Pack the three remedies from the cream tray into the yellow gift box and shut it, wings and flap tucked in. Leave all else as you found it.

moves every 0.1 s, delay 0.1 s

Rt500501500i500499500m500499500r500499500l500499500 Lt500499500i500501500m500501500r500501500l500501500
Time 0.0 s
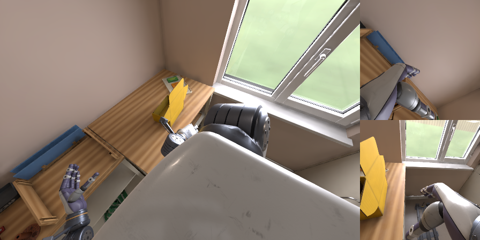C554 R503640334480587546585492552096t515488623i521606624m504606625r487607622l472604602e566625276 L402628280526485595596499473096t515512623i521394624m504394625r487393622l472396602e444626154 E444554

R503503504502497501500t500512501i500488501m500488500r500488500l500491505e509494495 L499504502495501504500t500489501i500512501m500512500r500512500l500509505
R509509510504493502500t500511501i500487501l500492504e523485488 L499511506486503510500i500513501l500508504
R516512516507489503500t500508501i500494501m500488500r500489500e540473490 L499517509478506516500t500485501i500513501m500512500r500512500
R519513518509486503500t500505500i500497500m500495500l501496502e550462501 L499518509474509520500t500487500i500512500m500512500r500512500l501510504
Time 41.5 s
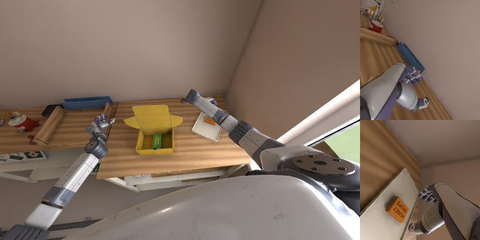C553 R549658390549584475545500589072t515503625i521590625m504590625r487590622l472592608e566610314 L394640360531526591595500467044t515483625i521424625m504424626r487423621l473421609e390616229 E482553

hold
hold
R500501500
R500502500
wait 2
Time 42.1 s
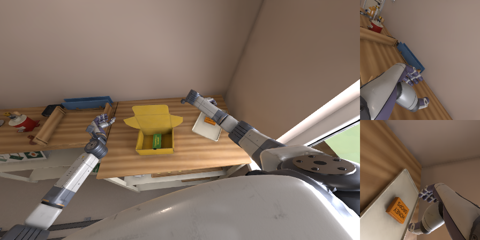C553 R549659390549584476544500590072t515503625i521590625m504590625r487590622l472592608e566610314 L394640360531526591595500467044t515483625i521424625m504424626r487423621l473421609e390616229 E482553

hold
R504513497
R509528495
R512539494
R512541495
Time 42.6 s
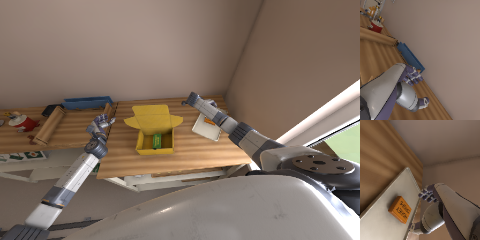C553 R551664389549584475544500590072t515503625i521590625m504590625r487590622l472592608e566611312 L394640360531526591595500467044t515483625i521424625m504424626r487423621l473421609e390616229 E482553

R511537495
R508528495
R504516497
hold
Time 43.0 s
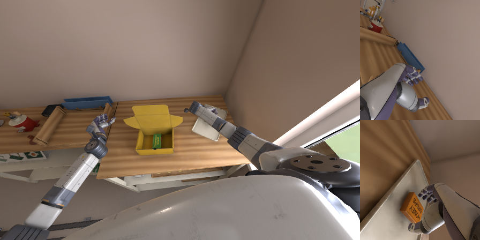C553 R556678387549584475544500590072t515503625i521590625m504590625r487590622l472592608e565614309 L394640360531526591595500467044t515483625i521424625m504424626r487423621l473421609e390616229 E482553

hold
hold
Rt500505500i500494500m500494500r500495500l500493501
Rt500511500i500488500m500488500r500489500l500485501
Rt500511500i500488500m500488500r500489500
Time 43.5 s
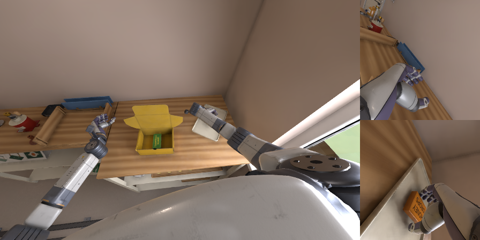C553 R556680387549584476544500590071t515504625i521590625m504589625r487590622l472591608e565615309 L394640360531526591595500467044t515483625i521424625m504424626r487423621l473421609e390616229 E482553

Rt500510500i500489500m500490500r500490500l500495500
Rt500498500i501495500m500499500l500498500
Rt500499500i501500500r500495500l500498500
Rt500505500i501499500m500499500
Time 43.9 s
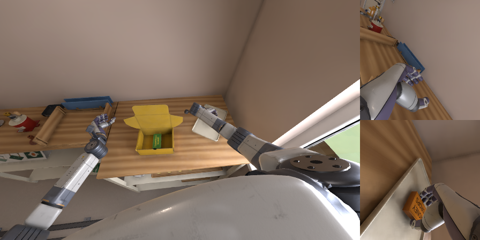C553 R556680387549584476544500590053t515512625i520579625m504579626r488577622l472579609e565615309 L394640360531526591595500467044t515483625i521424625m504424626r487423621l473421609e390616229 E482553

Rt501510499i500497500m500497499
Rt501508499i500496499
Rt500508499i500493499m500495499r500498500l500498500
R500498500
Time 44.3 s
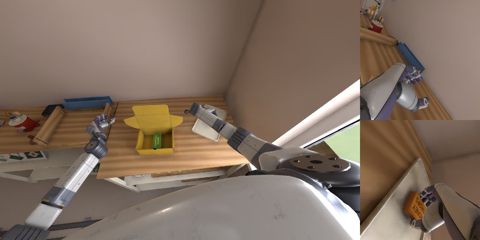C553 R556680387549584476544500590051t515513625i521580625m504579625r488574622l472576609e565615309 L394640360531526591595500467044t515483625i521424625m504424626r487423621l473421609e390616229 E482553

R495484502
R491467503500499500500
R485452500501497500500e513493504
R483446491500493500500e519493501
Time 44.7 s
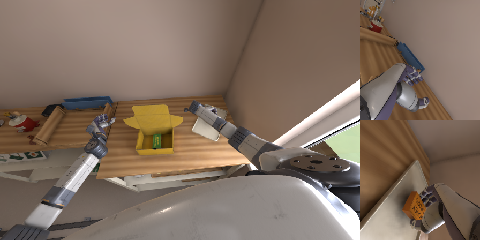C553 R554674387549584476544500590051t515513624i521578625m504578625r488572622l472575609e566614309 L394640360531526591595500467044t515483625i521424625m504424626r487423621l473421609e390616228 E482553

R482447479500488500500e526496495
R483451468499484500500
R484458458499481500500
R485461453499479500500
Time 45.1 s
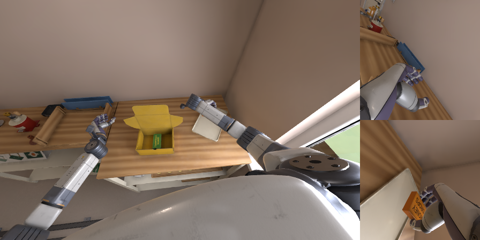C553 R547653380552584484530499595051t515512624i521578625m504578625r488572622l472575609e576612308 L394640360531526591595500467044t515483625i521424625m504424626r487423621l473421609e390616228 E482553

R485465450499478500500
R483467451500477500500
R478473454500476500500e521493492
R473480460499475500500
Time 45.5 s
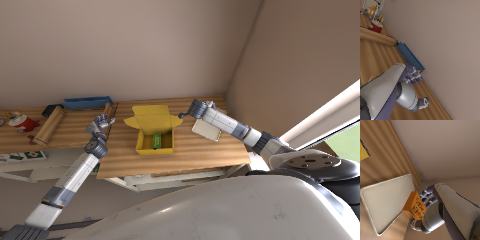C553 R541638362554584501499499600051t515512624i521578625m504578625r488572622l472575609e588611301 L394640360531526591595500467044t515483625i521424625m504424626r487423621l473421609e390616229 E482553

R468487467499474499500
R465493472499474499500
R462498477499474500500
R461502481500475501500
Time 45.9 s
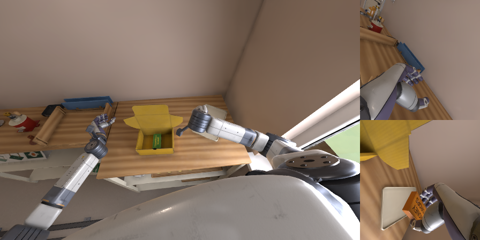C553 R528632348551584520464500593051t515512624i521578625m504578625r488572622l472575609e592610300 L394640360531526591595500467044t515483625i521424625m504424626r487423621l473421609e390616229 E482553

R459506484500475501500
R458510487500475500500
R456513489500474500500e490501506
R455515492500474500500
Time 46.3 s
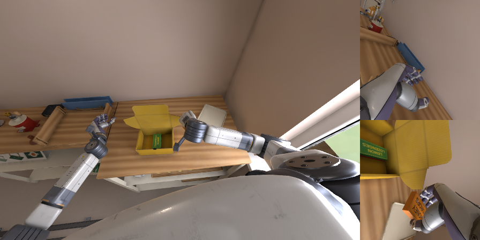C553 R512634342541584536434500575051t515512624i521578625m504578625r488572622l472575609e588612301 L394640360531526591595500467044t515483625i521424625m504424626r487423621l473421609e390616229 E482553

R454517494499475501500
R452519495499475501500
R451521497500474501500
R450522499500474501500
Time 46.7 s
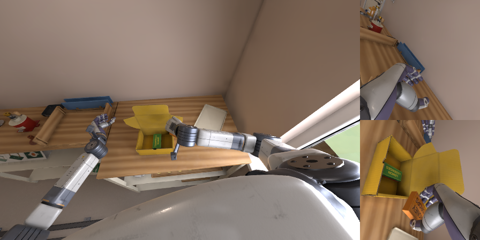C553 R492640339526584548412500547051t515512624i521578625m504578625r488572622l472575609e583613303 L394640360531526591595500468044t515483625i521424625m504424626r487423621l473421609e390616229 E482553

R451522500500474500500
R452522499500475500500
R456520499500477501500
R462517500499480501500
